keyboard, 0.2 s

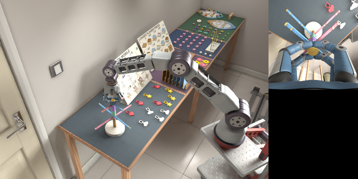R -126 1017 1083, 0 100 0, 100 0 3, 0, tips 19 -8 128, 18 7 129, -18 6 129, -18 -6 129. Base. Camera 2047, 0 64 76, 100 0 0

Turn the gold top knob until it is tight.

> w1 e1
